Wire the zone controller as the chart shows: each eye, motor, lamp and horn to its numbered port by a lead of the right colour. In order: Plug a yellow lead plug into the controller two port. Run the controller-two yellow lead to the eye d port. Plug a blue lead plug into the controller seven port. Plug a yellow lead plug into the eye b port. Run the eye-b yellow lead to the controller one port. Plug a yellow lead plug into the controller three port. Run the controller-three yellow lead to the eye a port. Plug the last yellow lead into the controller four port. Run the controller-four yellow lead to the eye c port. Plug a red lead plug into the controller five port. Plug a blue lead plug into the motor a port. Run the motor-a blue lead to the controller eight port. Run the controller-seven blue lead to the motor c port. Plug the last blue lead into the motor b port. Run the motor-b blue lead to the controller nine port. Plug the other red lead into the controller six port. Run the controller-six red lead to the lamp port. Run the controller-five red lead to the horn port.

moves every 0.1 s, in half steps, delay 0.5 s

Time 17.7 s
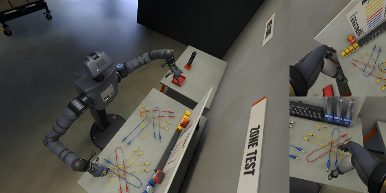C555 R448789288515587547572523435096t515488623i521606624m504606625r487607622l472604602e356761322 L575700432500600500418500557072t515512623i515395624m506456574r490460566l478461559e536701507

R493502505505502504500
hold
R500500500
hold
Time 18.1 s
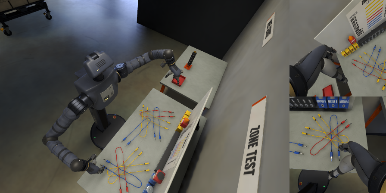C555 R440793293511579560560543432096t515488623i521606624m504606625r487607622l472604602e354760323 L575700432500600500418500557072t515512623i515395624m506456574r490460566l478461559e536701507

hold
L501510497498496501500t500494502i500512502
L503524493498488501500t500488501i500517498
L505546487497480502500i500516496
